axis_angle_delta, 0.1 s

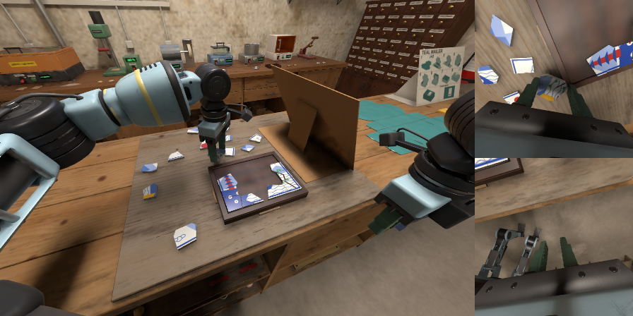R 415 -230 103, 0 0 -100, 50 -87 0, 25. L 603 142 72, 1 2 -100, -99 15 -1, 55. Base. Head 10 41. Camera 229 14 389, 74 13 -66, 17 -99 0

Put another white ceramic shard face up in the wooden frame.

right position: 0.0 0.0 0.0
left position: -1.5 -5.2 0.0; rotation: -0.01 -0.02 1.00 15.0; gripper: 4.5
base: 0.0 0.0 0.0
